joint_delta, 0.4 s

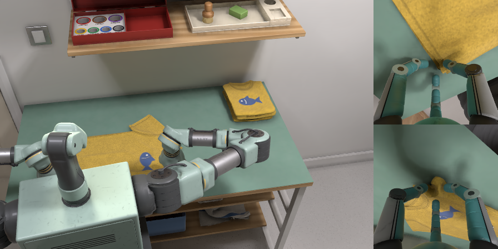R joints 66 69 -83 139 -148 101 134, 354 -305 816, 17 -2 -98, 9 100 0, 38, tips 0 -27 147, 23 13 147, -23 14 147. L joints 82 39 -102 131 -142 90 -27, 393 118 811, 16 -12 -98, -12 -99 10, 35, tips 0 26 146, 22 -13 146, -22 -12 147. Torso joints 315. Base. Camera -563 -117 1993, 69 -19 -70, -25 -97 1

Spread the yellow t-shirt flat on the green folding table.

R533509520491558527461500t500500500i500500500m500500500 L531516521490571508461501t500501499i500500500m500500500
